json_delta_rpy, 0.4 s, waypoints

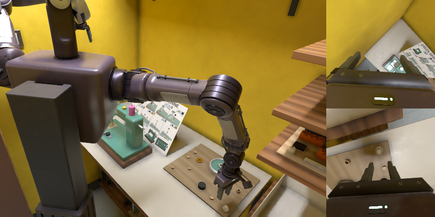R 51 -603 78, 0 0 -100, -64 77 0, 38. L 601 213 554, 39 -1 -92, -1 -100 0, 110. Base. Camera -601 -372 822, 87 7 -48, 11 -99 6

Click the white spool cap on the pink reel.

{"right": {"position": {"x": -18.4, "y": -21.0, "z": -25.6}, "rotation": {"roll": -0.4, "pitch": 0.1, "yaw": -3.9}}, "left": {"position": {"x": 0.4, "y": -0.5, "z": -0.5}}, "base": {"forward": -0.2, "left": 0.0, "turn_left": 0.0}}
